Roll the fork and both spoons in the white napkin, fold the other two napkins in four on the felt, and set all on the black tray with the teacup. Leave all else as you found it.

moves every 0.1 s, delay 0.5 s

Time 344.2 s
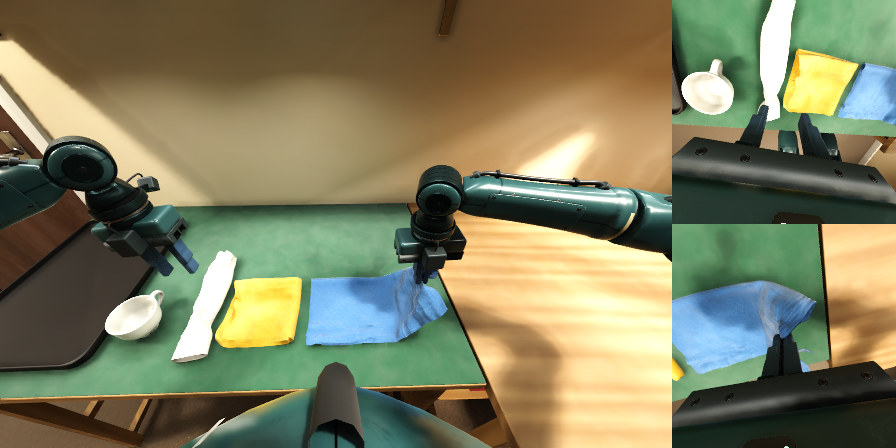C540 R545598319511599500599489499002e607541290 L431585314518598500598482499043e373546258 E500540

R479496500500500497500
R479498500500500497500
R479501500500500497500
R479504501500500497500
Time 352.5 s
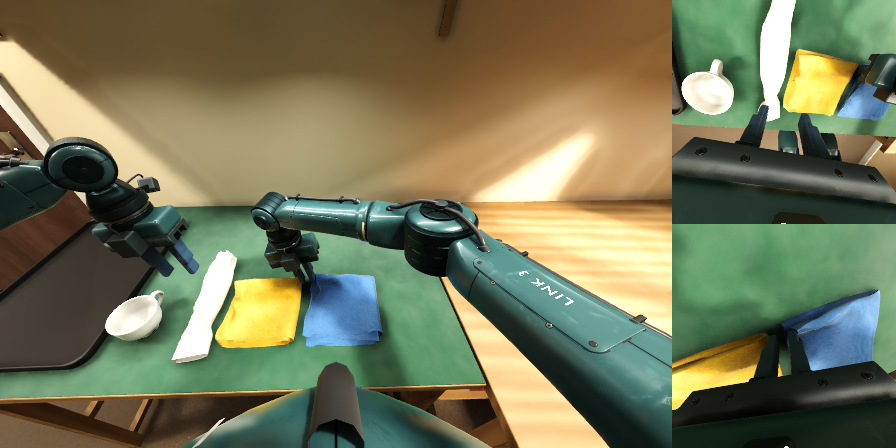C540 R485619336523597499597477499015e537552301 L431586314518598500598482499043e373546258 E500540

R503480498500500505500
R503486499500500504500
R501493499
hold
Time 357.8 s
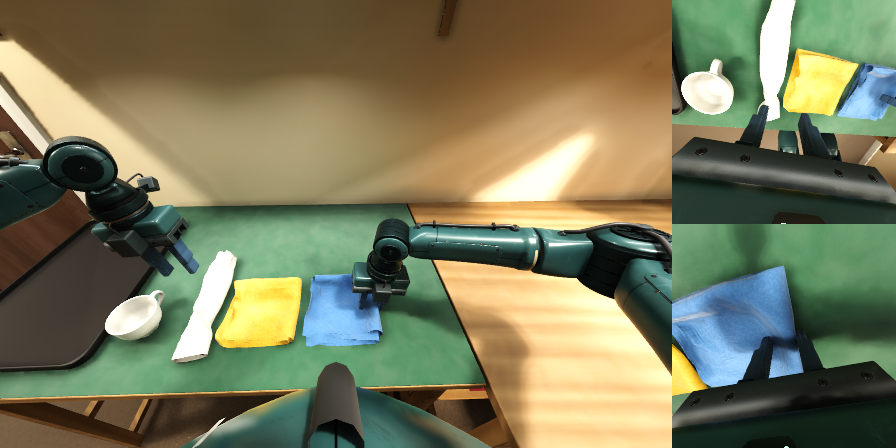C540 R523625320491600500600509499030e597557294 L431585314518598500598482499043e373546258 E500540

R495501500500500502494
R495501500500500502500
R496501500500500502496
R496501500500500502500
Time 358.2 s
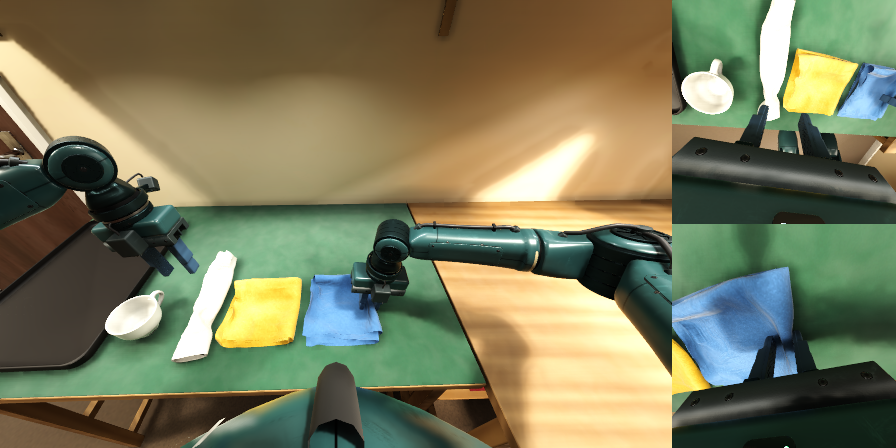C540 R522625320489599500599511499020e597558294 L431585314517598500598483499043e373546258 E500540

R496501500500500502500
hold
R498501500500500501497
R498501500500500501490
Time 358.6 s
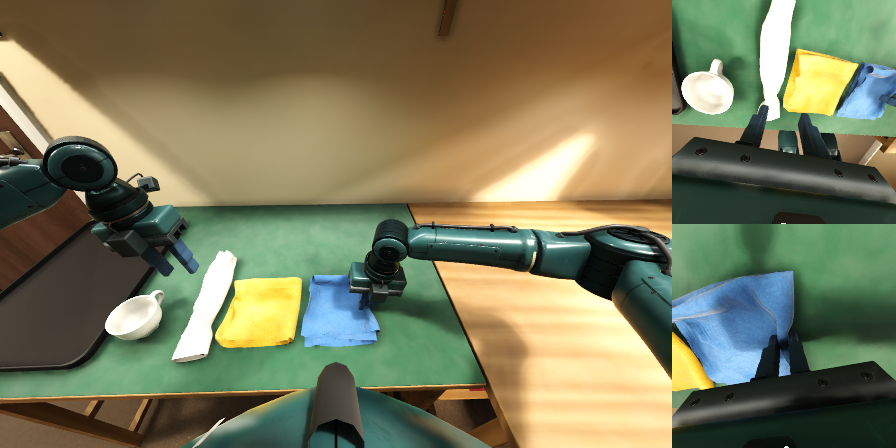C540 R520625320486599500599514499012e597558294 L431585314518598500598482499043e373546258 E500540

hold
R499501500500500500495
R499501500500500500495
R499501500500500500495
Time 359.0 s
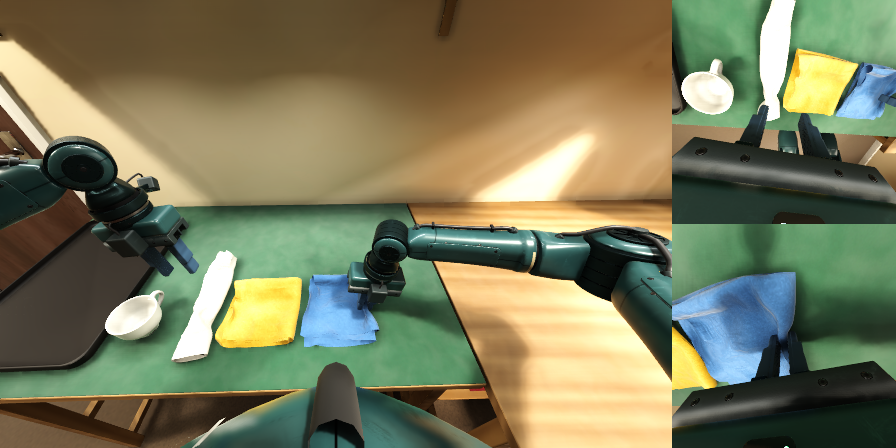C540 R519625320485599500599515499012e597558294 L431585314518598500598482499043e373546258 E500540

hold
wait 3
R499500500
R499498500
R499495500500500499500
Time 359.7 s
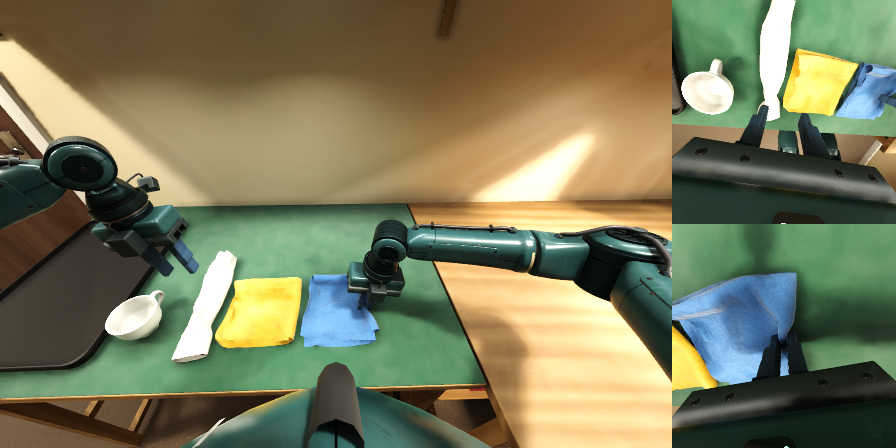C540 R519625320485599500599515499011e597558294 L431585314518598500598482499043e373546258 E500540

R499492500
R498490500500500498500
R498489500500500498500
R498489500500500498500
R497489500500500497500
R496488500500500497500
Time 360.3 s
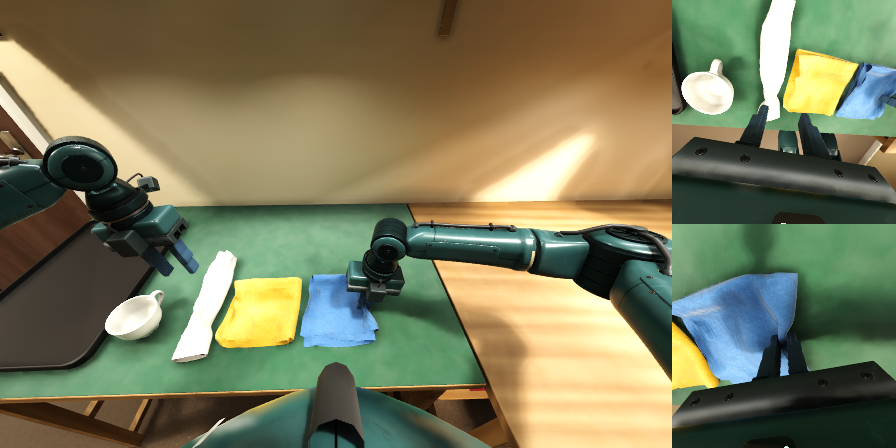C540 R519623319486599500599514499011e596557294 L431585314518598500598482499043e373546258 E500540

R494486501500500497500
R492485501500500496500
R491484500500500495500
R491485500500500496500
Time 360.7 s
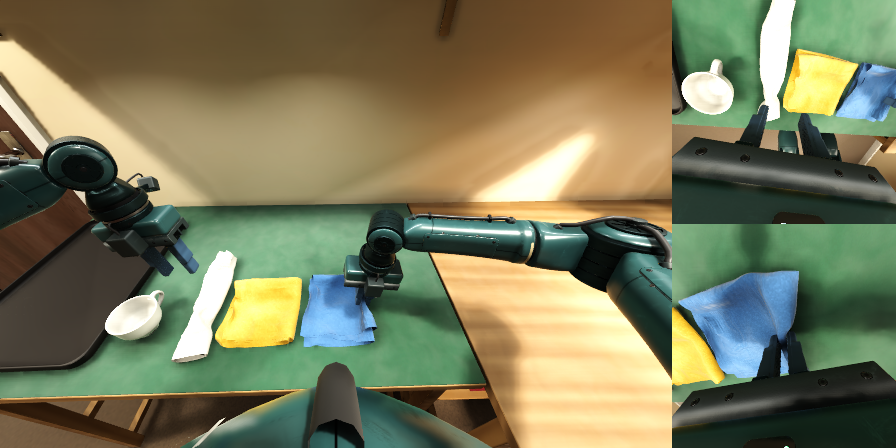C540 R517618319489599500599511499011e594555296 L431585314518598500598482499043e373546258 E500540

R491486500500500496500
R493489500
R495493500500500498500
R498497500
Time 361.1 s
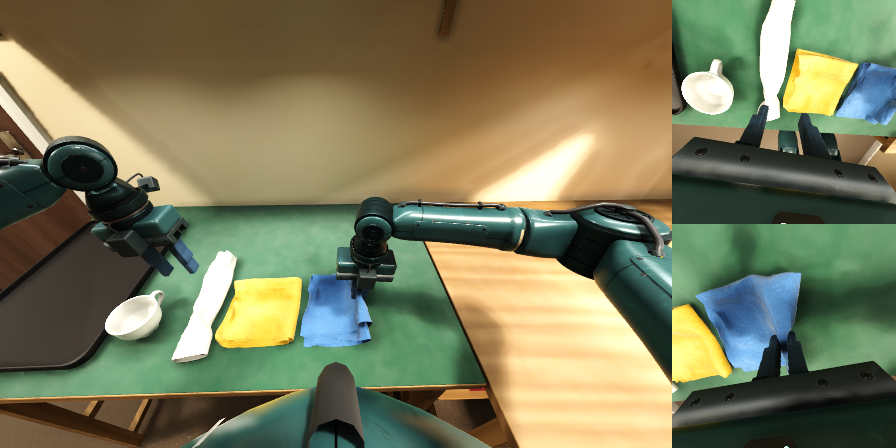C540 R514612319495600500600505499011e589551299 L431585314518598500598482499043e373546258 E500540

hold
hold
R501503500500500501500
R503506500
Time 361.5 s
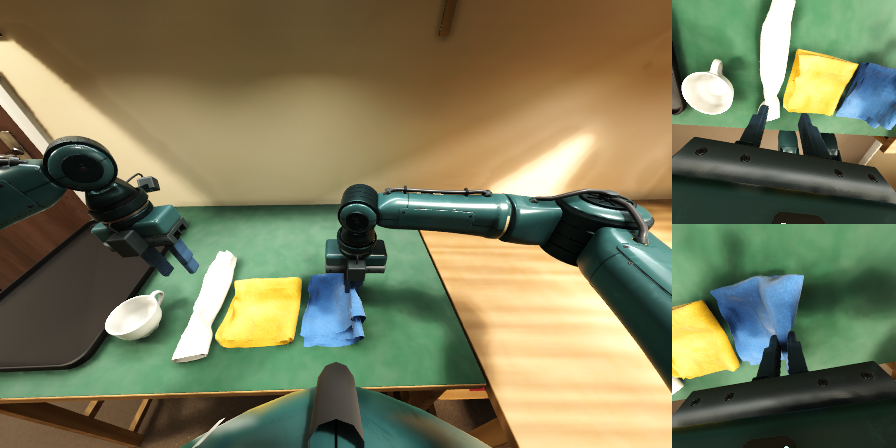C540 R511607319500600500600500499011e584548301 L431585314518598500598482499043e373546258 E500540

R506510500500500503500
R508513500500500504500e514505494
R510515500500500504500e515506493
R510516500500500504500e516508492
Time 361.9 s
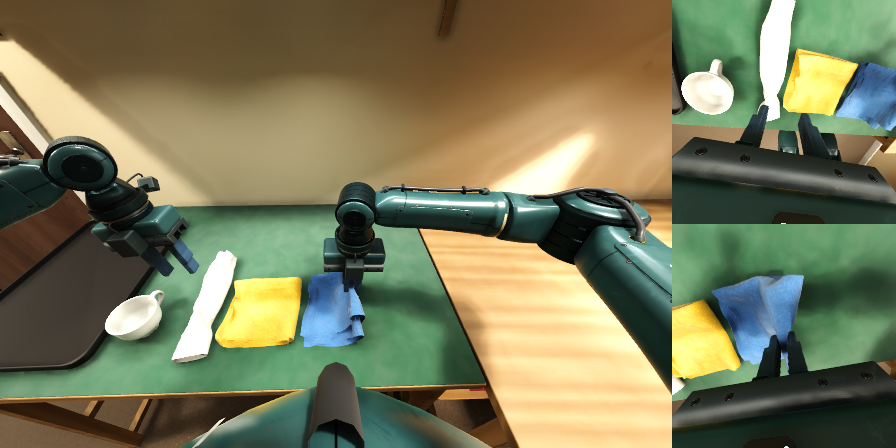C540 R511607320500600500600500499011e584549301 L431585314518598500598482499043e373546258 E500540

R508516499500500504500
R507514500500499504500
R506512500500500504500
R505511500500500503500
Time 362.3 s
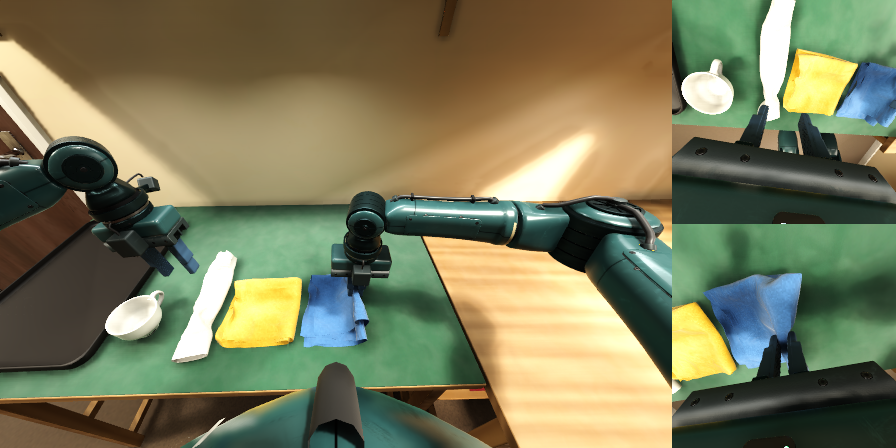C540 R514613320495600500600505499011e589551299 L431586314518598500598482499043e373546258 E500540

R504510500500500502500
R504509500500500502500
R503508500500500502500
R502505500500500502500
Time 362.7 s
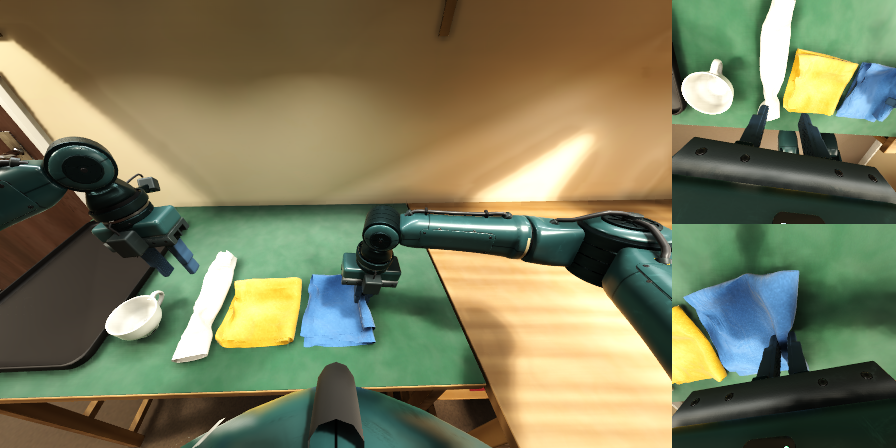C540 R518619320489599500599511499011e595555296 L431586314518598500598482499043e373546258 E500540

R501502500
hold
hold
R501500500500500499510
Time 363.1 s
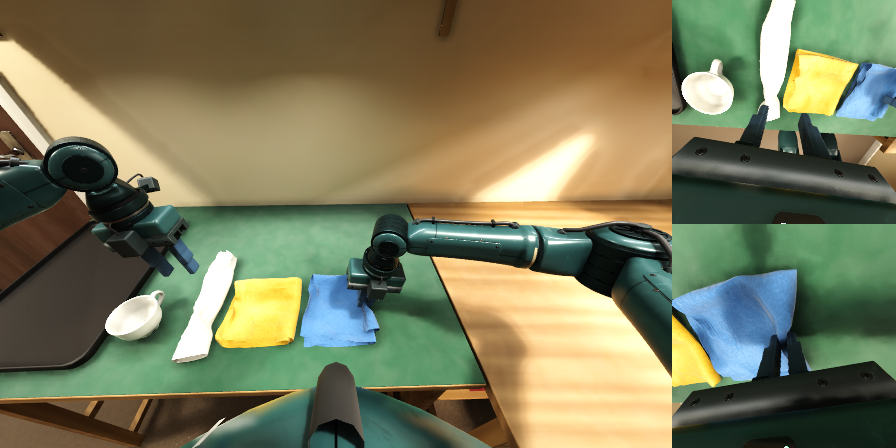C540 R519623319485599500599515500011e597557294 L431586314518598500598482499043e373546258 E500540

R503500500500500499519
R505499500500500498500
R506499500500500498519
R504499500500500497500
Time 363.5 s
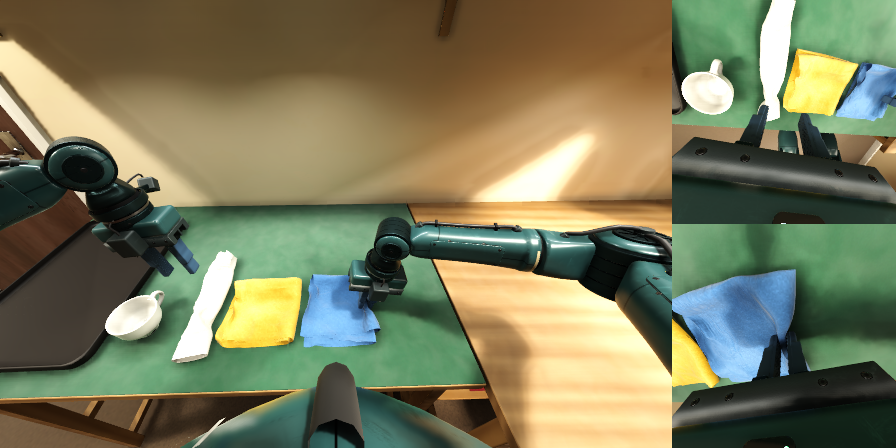C540 R520624319484599500599516500011e598558293 L431586314518598500598482499043e373546258 E500540

R503498500500500497515
R501496500500500497500
R500495498500500497509
R498494497500500496500
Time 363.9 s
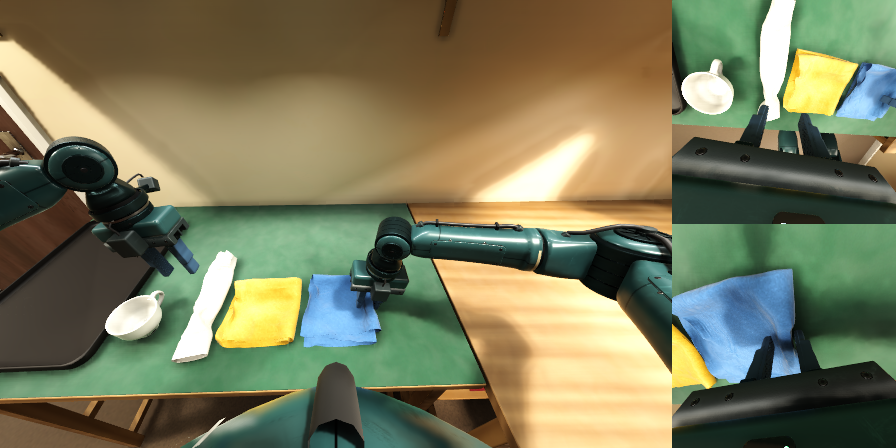C540 R522623319487599500599513500038e598557293 L431586314518598500598482499043e373546258 E500540

R498493497500500496508
R498494497500500497500
R499496497500500498500
hold
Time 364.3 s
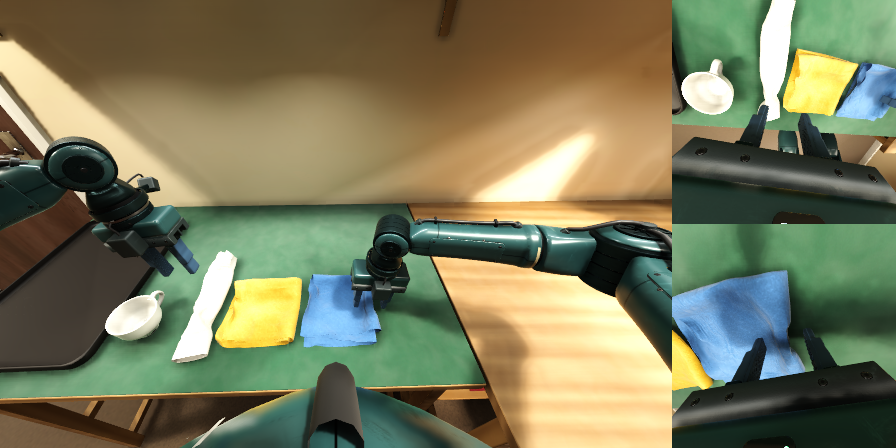C540 R522622319492600500600508499062e597556294 L431586314518598500598482499043e373546258 E500540

R499499500
hold
hold
R500501500
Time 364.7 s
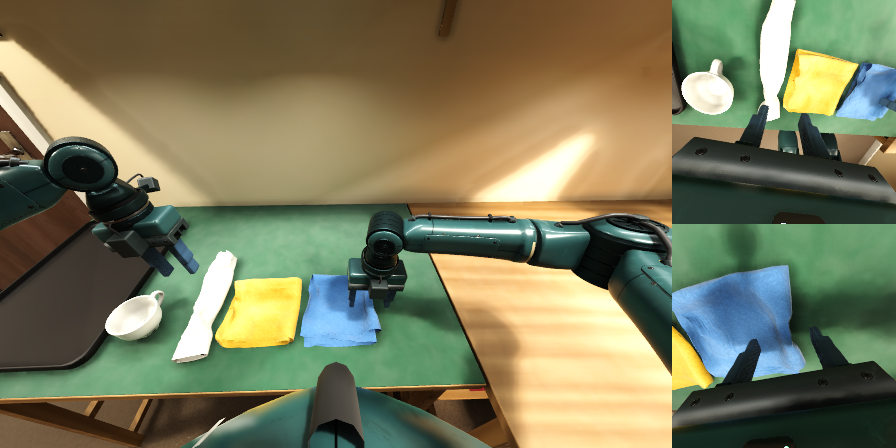C540 R522619318497600500600503499070e595554296 L431586314518598500598482499043e373546258 E500540

R498502500
R497503500
R496504500
R496505500500500499500
R495505500
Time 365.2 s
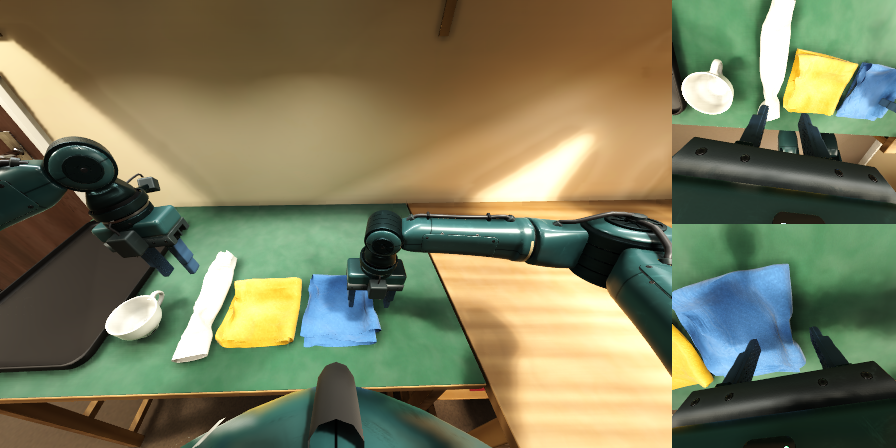C540 R521619318497600500600503499070e594554296 L431586314518598500598482499043e373546258 E500540

R496505500
R498505500
R499506500
R500506500
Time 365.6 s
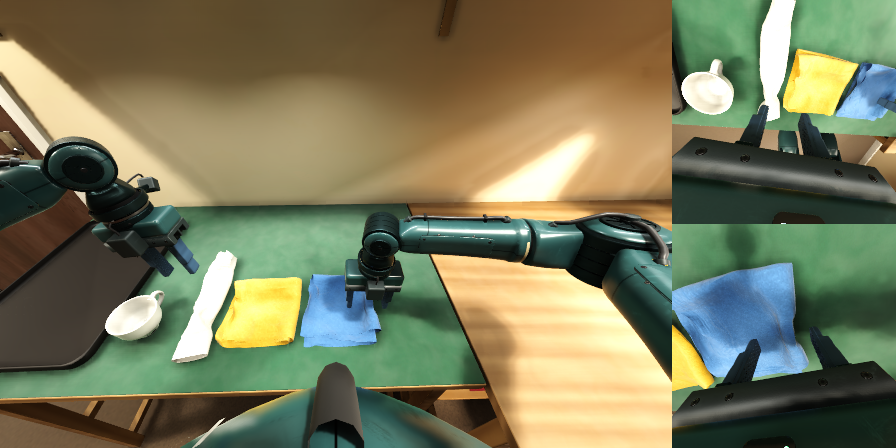C540 R520621318497600500600503499070e593555297 L431586314518598500598482499043e373546258 E500540

R500506500
R500505500
R500504500
R500503500
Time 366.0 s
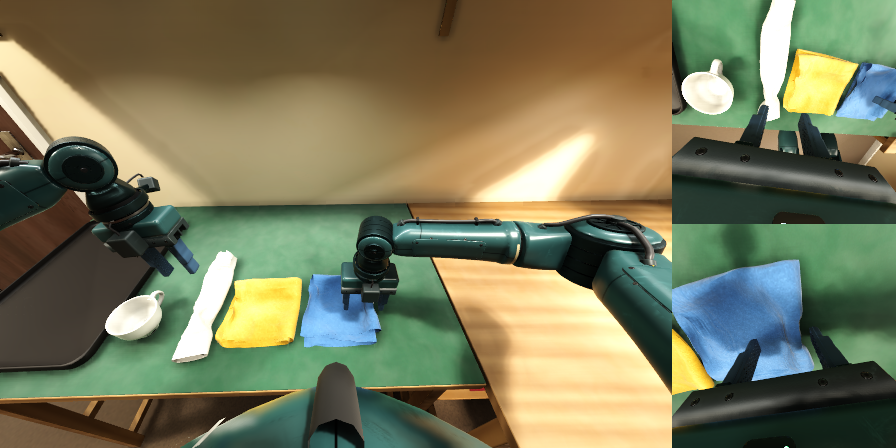C540 R518623318497600500600503499070e591556297 L431586314518598500598482499043e373546258 E500540

hold
hold
R498502500499500500494
R497501500499500500488
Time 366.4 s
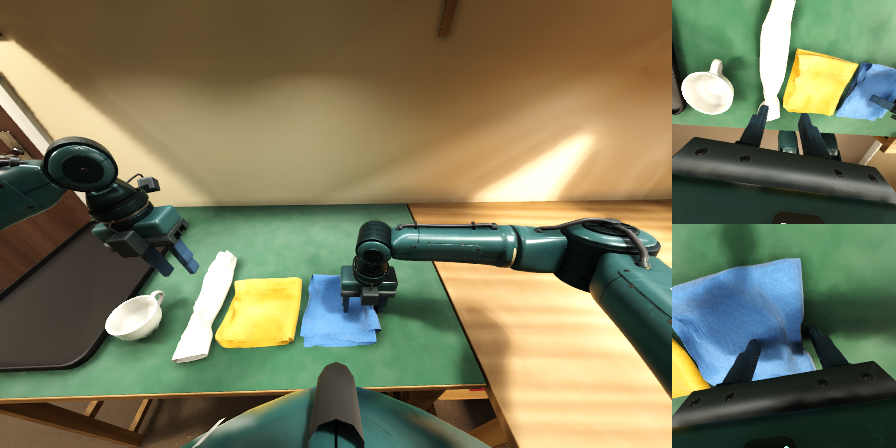C540 R518625318498600500600502499070e591558297 L431586314518598500598482499043e373546258 E500540

R496501499
R497502499500500500493
R497501500
R497501500500500500493
R496501500
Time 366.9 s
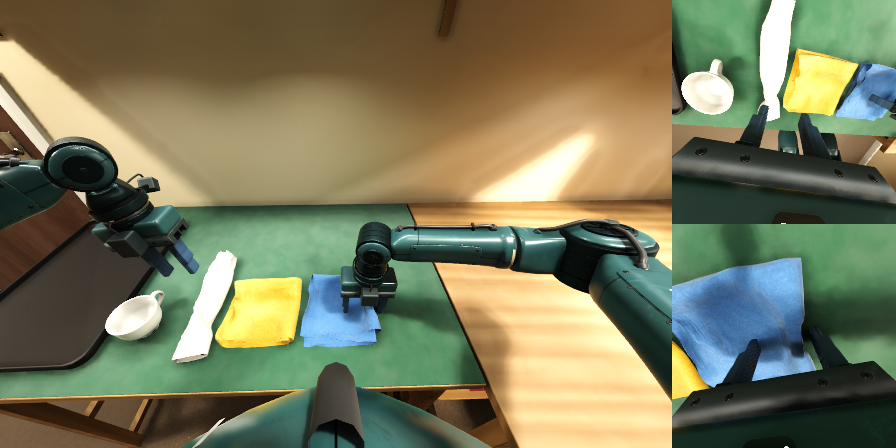C540 R518626318497600500600503499064e590558297 L431586314518598500598482499043e373546258 E500540

R497502500500500500494
R497502500
R497501500500500500493
R496501500
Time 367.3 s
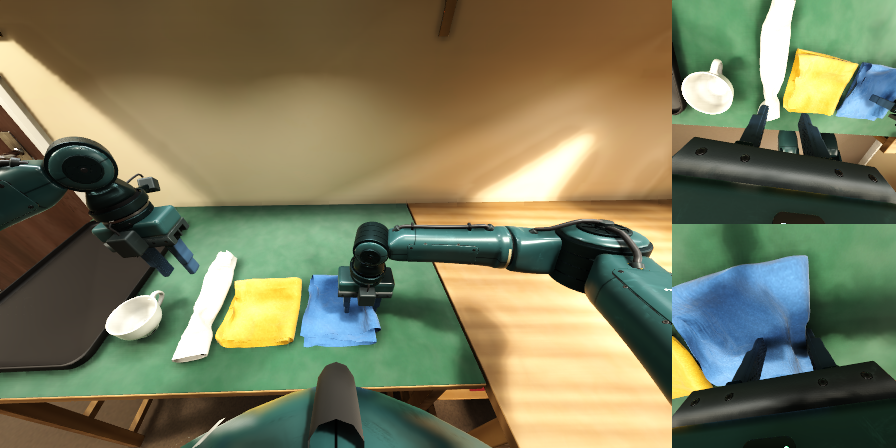C540 R516626318497600500600503499048e589558297 L431586314518598500598482499043e373546258 E500540

R497502500
hold
hold
R498502499500500501496
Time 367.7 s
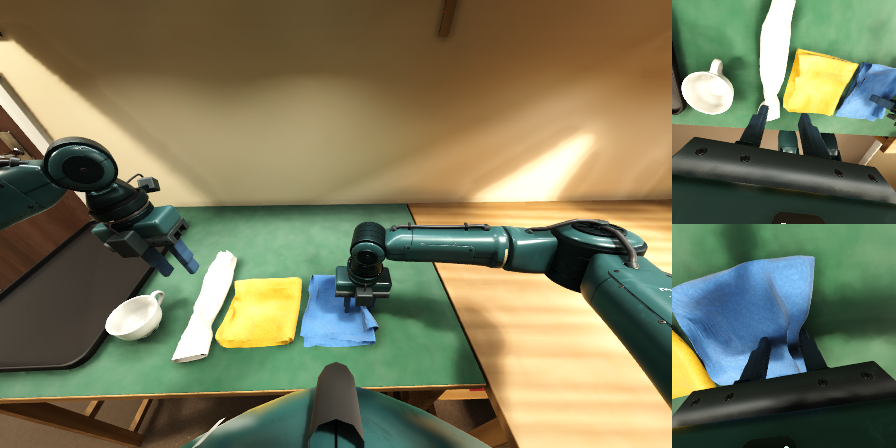C540 R515626318496600500600504500036e588558298 L431586314518598500598482499043e373546258 E500540

R497502499500500501490
R497502500
R498502500499500501495
R498502500
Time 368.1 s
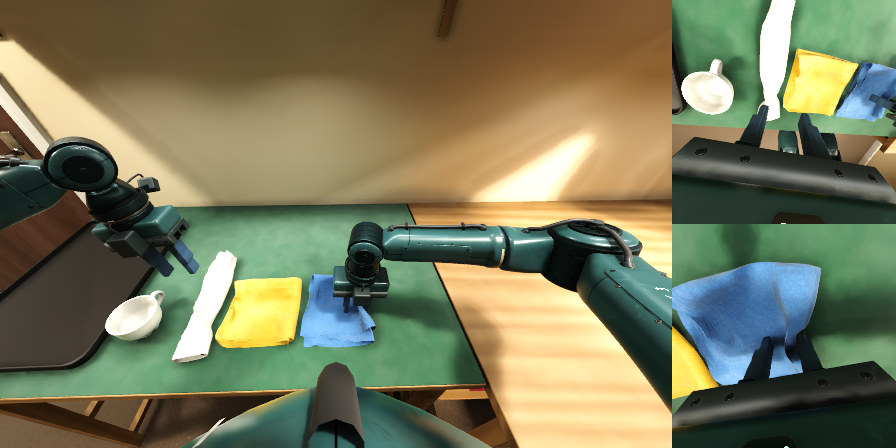C540 R514626318496600500600504500033e588558298 L431586314518598500598482499043e373546258 E500540

R498502500500501501495
R497502500
R497502500500500501494
R497502500
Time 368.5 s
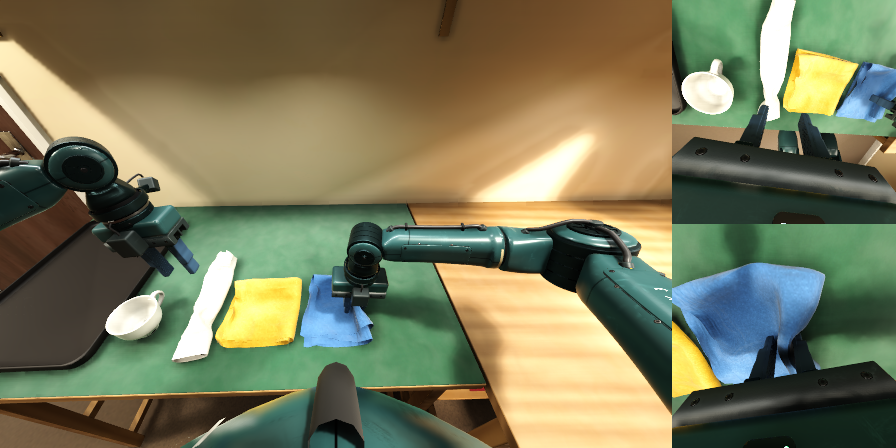C540 R513626318494600500600506500019e587559298 L431586314518598500598482499043e373546258 E500540

R497502500500500501500
R497502500500500501494
R498502500500500501494
hold
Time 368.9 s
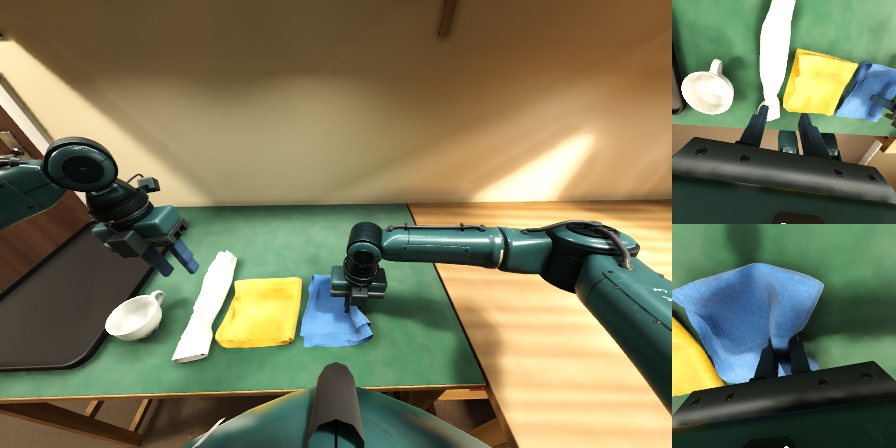C540 R512626318493600500600507499013e587559298 L431586314518598500598482499043e373546258 E500540

hold
hold
hold
hold
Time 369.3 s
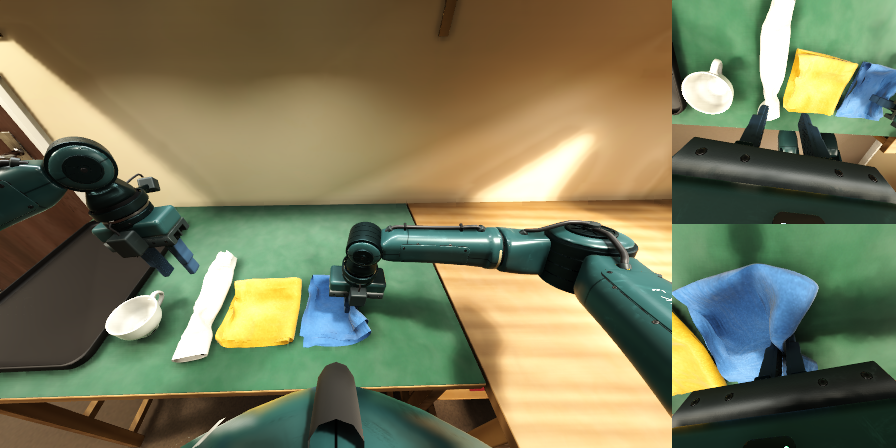C540 R511626318492600500600508499006e587559298 L431586314518598500598482499043e373546258 E500540

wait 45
R499500500
R498498500
R497493500500500499490e497493503
R498489500
R497487500500500499500
R497486500500500499500
R497484500500500498500
R497484500
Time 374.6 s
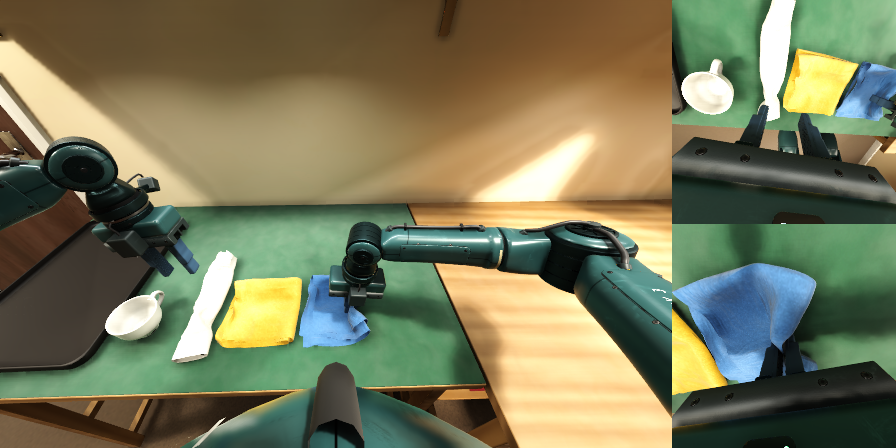C540 R511625318492600500600508499006e587558298 L431586314518598500598482499043e373546258 E500540

R498484500500500498500
R498484501500500498500
R497483500500500498500
R497482500500500498500
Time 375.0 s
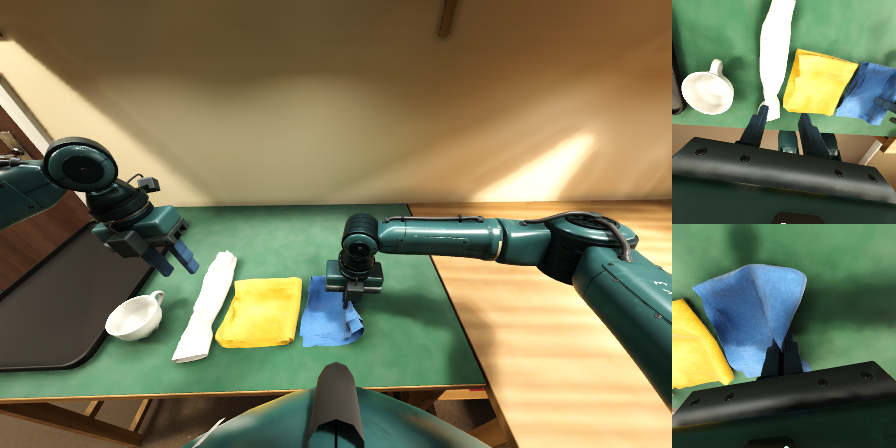C540 R509619318494600500600506499004e585555300 L431586314518598500598482499043e373546258 E500540

R498482500499500498500
R499481501500500498500
R499481501500500498500
R499481500
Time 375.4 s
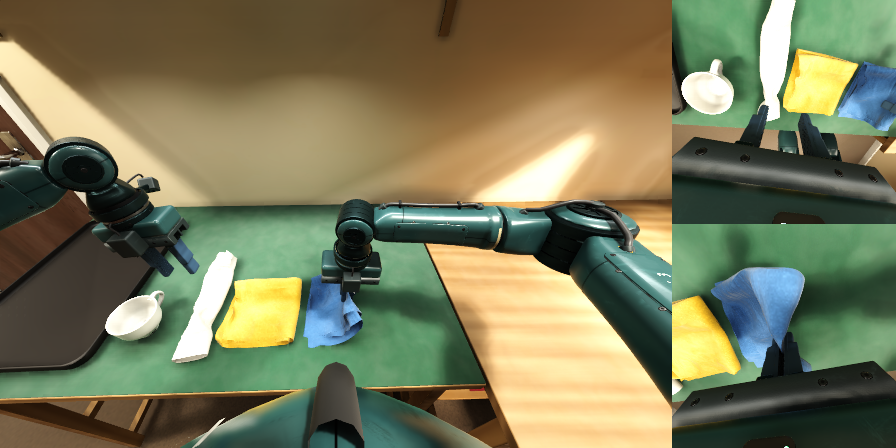C540 R508612318496600500600504499004e583551301 L431586314518598500598482499043e373546258 E500540

R502480500
R507478500e506487499
R513477500e512486497
R517476500e515486496
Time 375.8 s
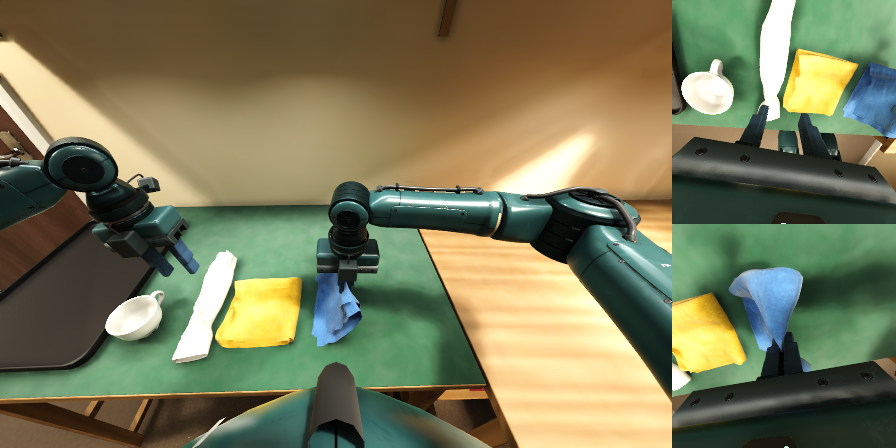C540 R507603318499600500600501499004e581547302 L431586314518598500598482499043e373546258 E500540

R520476500
R521476500
R520478500
R518483500
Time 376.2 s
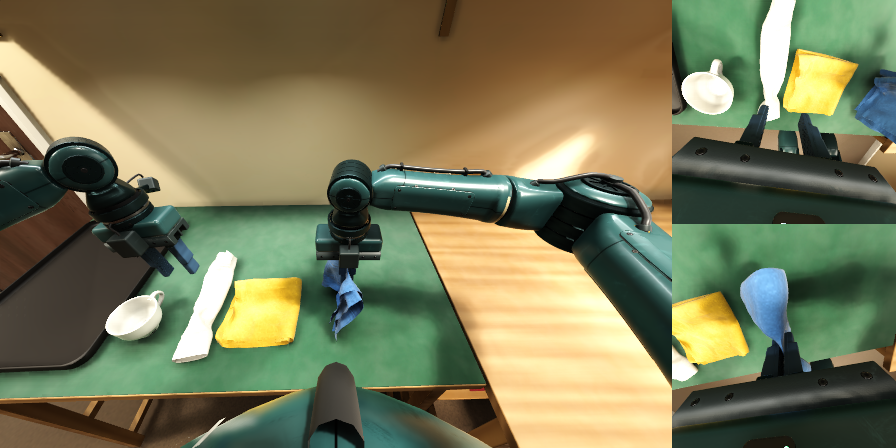C540 R509594318500600500600500499004e584541302 L431586314518598500598482499043e373546258 E500540

R513488500
R509492501
R505496500
R501499500
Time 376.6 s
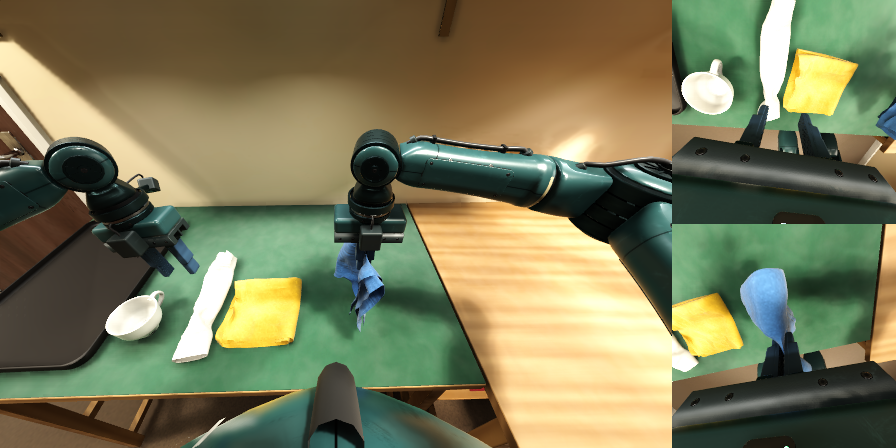C540 R518583318500600500600500499004e591536299 L431586314518598500598482499043e373546258 E500540

hold
hold
R500500500
hold
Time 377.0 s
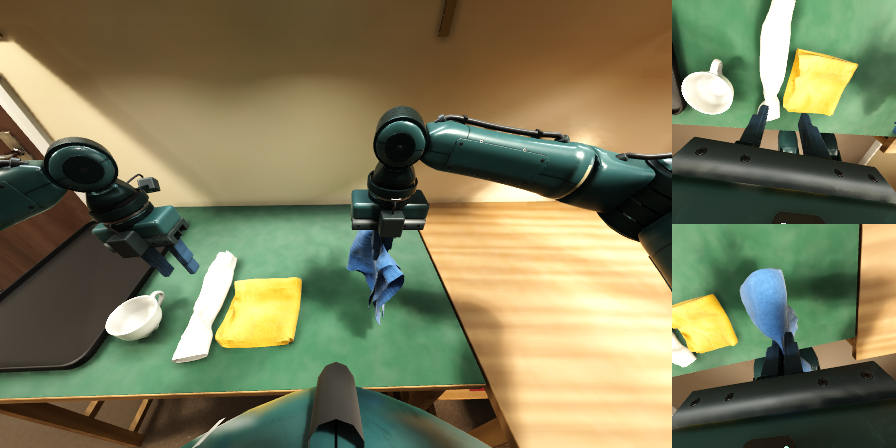C540 R523578318500600500600500499004e595535297 L431586314518598500598482499043e373546258 E500540

hold
hold
hold
hold
